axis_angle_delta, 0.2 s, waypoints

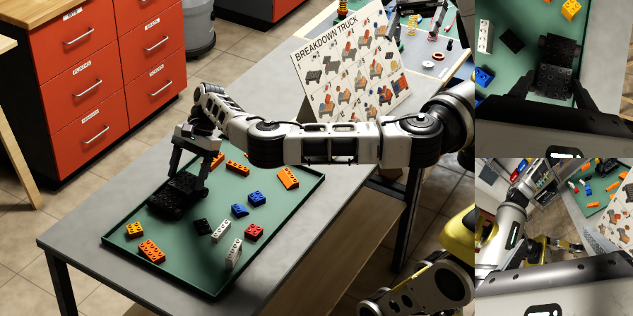R 325 -66 1171, -39 79 -48, 89 20 -40, 110. L 492 496 895, -14 48 -87, 96 28 0, 74. Base. Camera -611 1185 1989, 62 -48 -62, -61 -79 -1

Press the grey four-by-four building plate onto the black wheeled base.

right position: 0.0 0.0 0.0
left position: 0.0 0.0 1.2; rotation: -0.74 0.67 0.01 0.6
base: 0.0 0.0 0.0
